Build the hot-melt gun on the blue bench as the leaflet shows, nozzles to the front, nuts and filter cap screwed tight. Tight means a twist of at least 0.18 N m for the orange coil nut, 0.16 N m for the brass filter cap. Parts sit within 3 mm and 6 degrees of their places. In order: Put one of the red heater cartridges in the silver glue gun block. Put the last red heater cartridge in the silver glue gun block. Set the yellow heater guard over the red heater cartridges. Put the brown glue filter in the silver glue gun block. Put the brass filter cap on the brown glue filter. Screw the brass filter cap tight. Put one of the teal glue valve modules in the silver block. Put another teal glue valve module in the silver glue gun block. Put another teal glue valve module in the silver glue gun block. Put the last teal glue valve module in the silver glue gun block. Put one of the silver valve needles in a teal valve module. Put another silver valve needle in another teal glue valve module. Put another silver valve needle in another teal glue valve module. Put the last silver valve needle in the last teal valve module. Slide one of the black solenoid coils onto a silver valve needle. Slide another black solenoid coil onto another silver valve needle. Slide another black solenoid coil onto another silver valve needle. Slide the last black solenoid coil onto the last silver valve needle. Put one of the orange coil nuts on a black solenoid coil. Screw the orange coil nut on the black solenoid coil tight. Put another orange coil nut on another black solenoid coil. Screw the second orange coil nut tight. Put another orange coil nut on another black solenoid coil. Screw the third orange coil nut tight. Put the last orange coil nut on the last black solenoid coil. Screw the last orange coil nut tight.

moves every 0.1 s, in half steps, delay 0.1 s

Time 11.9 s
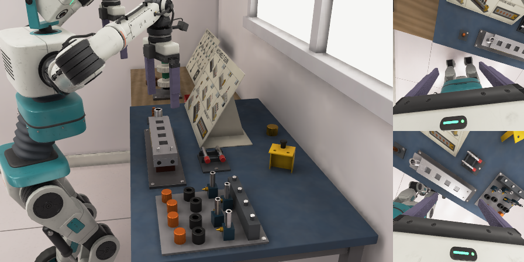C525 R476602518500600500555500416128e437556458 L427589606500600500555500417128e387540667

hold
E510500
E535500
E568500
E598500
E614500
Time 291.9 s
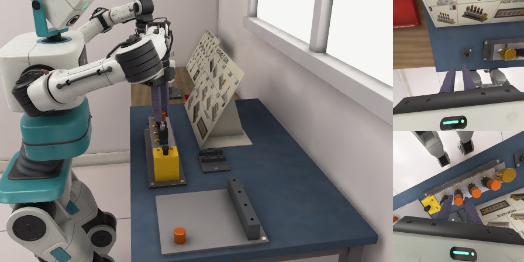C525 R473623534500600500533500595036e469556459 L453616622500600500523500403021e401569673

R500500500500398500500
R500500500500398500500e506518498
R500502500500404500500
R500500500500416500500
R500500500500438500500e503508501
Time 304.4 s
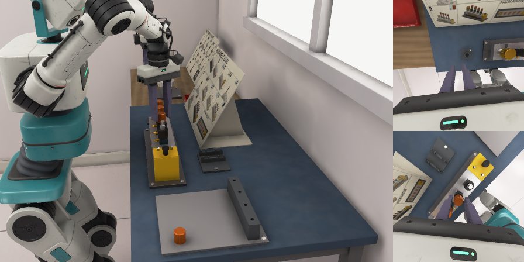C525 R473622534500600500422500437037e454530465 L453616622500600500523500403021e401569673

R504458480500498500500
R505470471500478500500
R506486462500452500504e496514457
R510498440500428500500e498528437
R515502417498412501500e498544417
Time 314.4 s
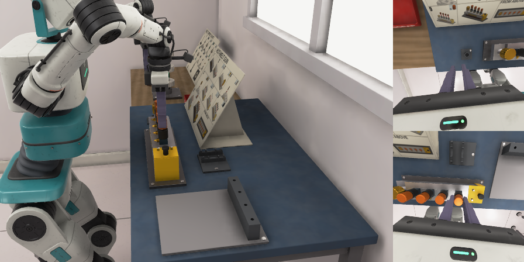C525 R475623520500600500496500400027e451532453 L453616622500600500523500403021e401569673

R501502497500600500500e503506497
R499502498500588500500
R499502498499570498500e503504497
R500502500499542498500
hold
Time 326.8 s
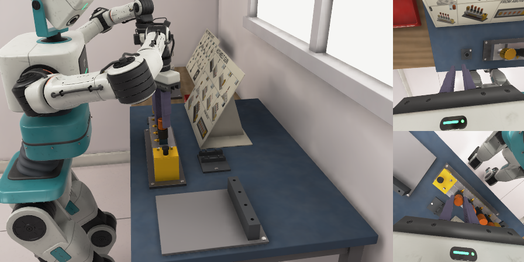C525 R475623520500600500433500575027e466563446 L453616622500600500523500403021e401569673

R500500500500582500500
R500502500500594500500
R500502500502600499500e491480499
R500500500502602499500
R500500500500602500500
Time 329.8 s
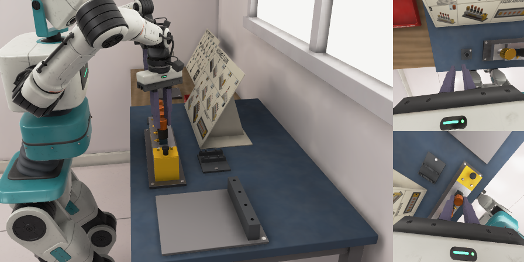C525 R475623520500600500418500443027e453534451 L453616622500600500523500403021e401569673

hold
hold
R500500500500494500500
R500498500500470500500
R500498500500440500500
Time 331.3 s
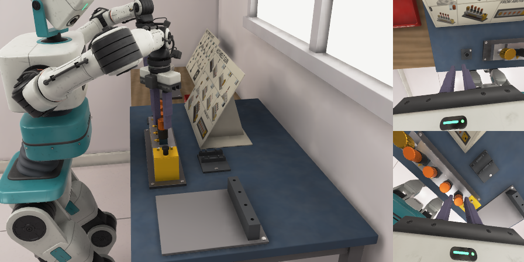C525 R475623520500600500579500439036e460548447 L453615622500600500523500403021e401569673

R500500500498400501500
R501500502500400500500e508518499
R500500500500398500500
R500500500500398500500
R500502500500400500500e508518497
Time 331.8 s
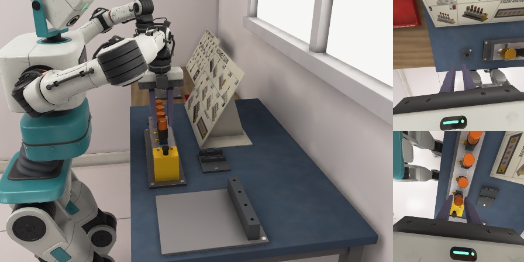C525 R474623520499600500595501532036e463553446 L453616622500600500523500403021e401569673

R502500499499400498500
R500500500500398500500e505514496
R500500500500398500500
R500500500500400500500
R500502500500400500500e504514501
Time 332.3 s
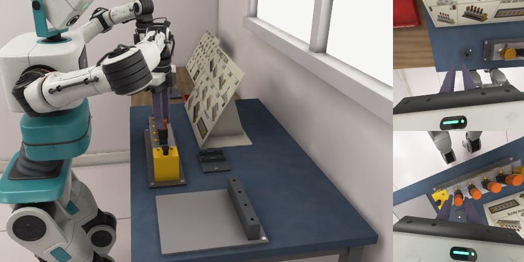C525 R475623520500600500527500596036e465558446 L453616622500600500523500403021e401569673

R500500500500400500500
R500498500500402500500
R500500500500412500500e504512501
R500502500500428500500
R500500500500458500500
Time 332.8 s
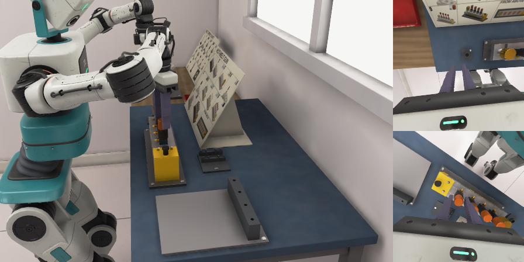C525 R475624520500600500442500581036e466562446 L453615622500600500523500403021e401569673

hold
hold
R500500500500500500464
hold
hold
hold
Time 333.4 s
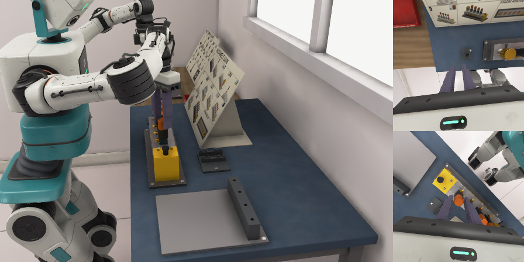C525 R475623520500600500432500573036e466563446 L453616622500600500523500403021e401569673

hold
hold
R500500500500506500500
R500500500500532500500
R500502500500562500500e496486501
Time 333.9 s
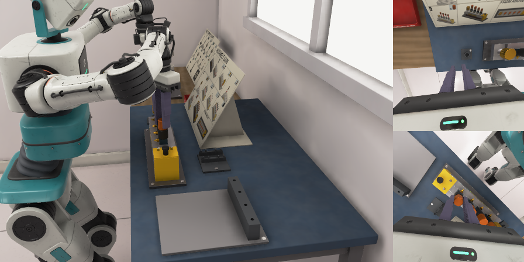C525 R475623520500600500436500577027e466563446 L453616622500600500523500403021e401569673

R500502500500586500500
R500502500500600500500
R500502500500606500500e494482500
R500502500500608500500
R500502500500608500500
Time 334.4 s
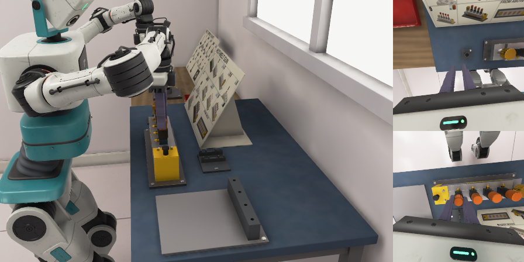C525 R475624520500600500520500598027e465559446 L453616622500600500523500403021e401569673

R500502500500606500500e492480501
R500502500500606500500
R500502500500606500500
R500502500500606500500e492480501
R500502500499608498500
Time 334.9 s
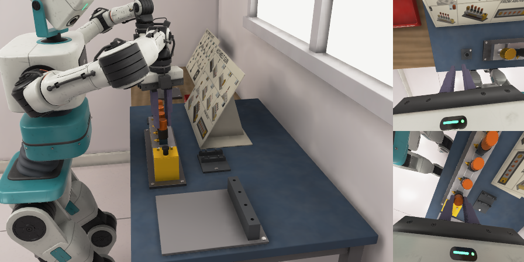C525 R475624520499600500594501534027e463555446 L453616622500600500523500403021e401569673

R500502500499608498500
R500502500500606500500e490478501
R502502499502606499500
R500502500500606500500e489476504
R500502500500606500500
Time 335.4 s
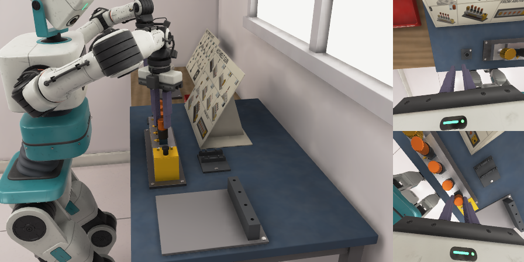C525 R474624520500600501577501437027e461549447 L453616622500600500523500403021e401569673

R500502500500608500500
R500502500500608500500e488474508
R500502500500606500500
R500502500500606500500e484472509
R500502500500604500500
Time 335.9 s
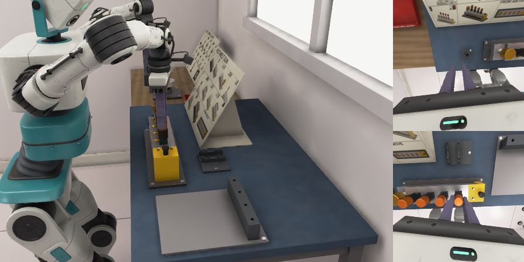C525 R475624520500600500485500401027e457542448 L453616622500600500523500403021e401569673

R500502500500592500500
R500502500500576500500
R500500500500560500500e488480508
R500500500500546500500
R502500499500526500500
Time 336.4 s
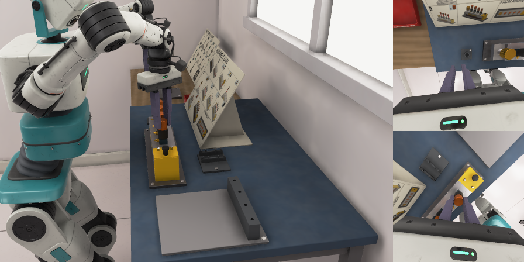C525 R475624520500600500423500437027e454536451 L453616622500600500523500403021e401569673

R500500500500510500500
hold
hold
R500500500500510500500
R500500500500518500500
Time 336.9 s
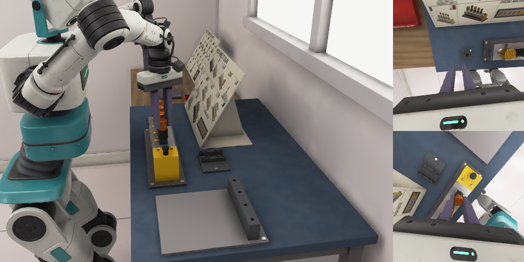C525 R475624520500600500418500443027e453535451 L453616622500600500523500403021e401569673

R500500500500522500500
R499500498500520500500
R501500497500512500500
hold
R500500500
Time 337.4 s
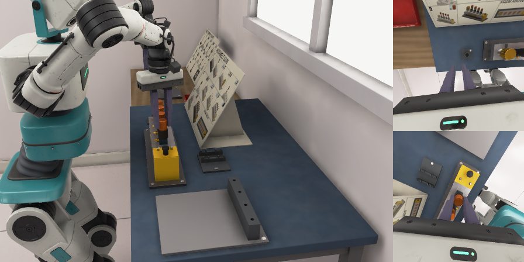C525 R475624520500600500410500456027e453534452 L453616622500600500523500403021e401569673

hold
R500500500499502498515
R500500500499502498510
R500500500500500500500
hold
hold
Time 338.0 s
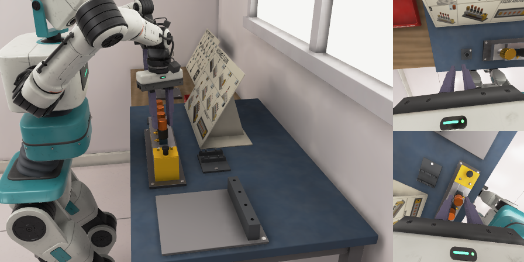C525 R475624520500600500410500456037e453534452 L453616622500600500523500403021e401569673

hold
R500498500
R500486500
R501472497500498500500
R501458491500490500500
R503448478500482500505
R508450447500474500500e473504450
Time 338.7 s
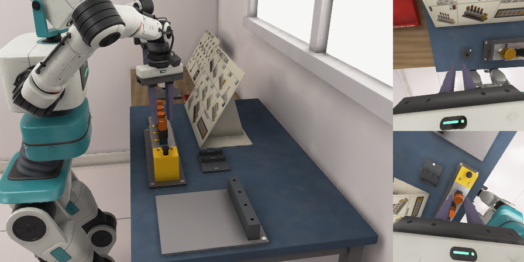C525 R475618519500600500412500453037e451533450 L453616622500600500523500403021e401569673

R512462416498468501517e466518429
R513476401498468501500e465534421
R515484398498470501513e464544423
R514490403498470501500e467546433
R513496413498468501503e471544444
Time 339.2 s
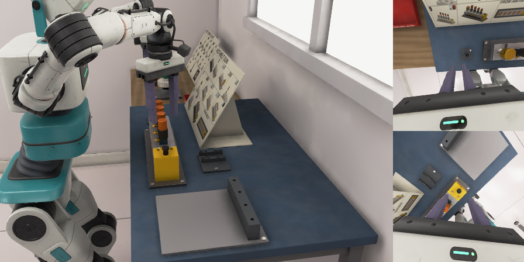C525 R478608497500600501428501431067e442540431 L453616622500600500523500403021e401569673

R509498438498472501500e480530465
R505500465498478501500
R504500486496488499500
R501502497497496499500
R500500500
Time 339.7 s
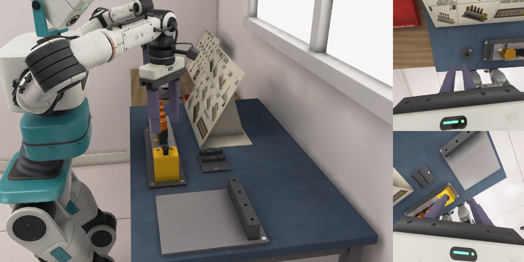C525 R480607483500600501446500416070e437548422 L453616622500600500523500403021e401569673

hold
hold
hold
hold
hold
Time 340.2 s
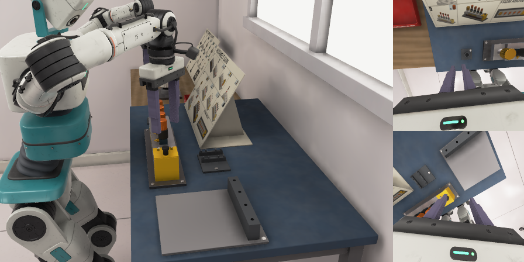C525 R480607483500600500446500416070e437548422 L453616622500600500523500403021e401569673

hold
hold
hold
hold
hold
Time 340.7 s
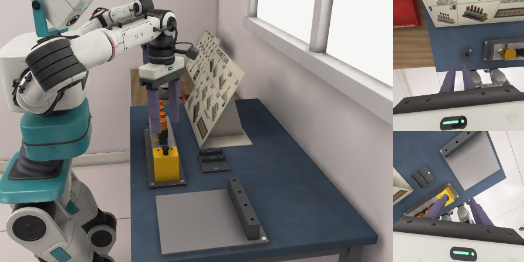C525 R480607483500600500446500416070e437548422 L453616622500600500523500403021e401569673

done
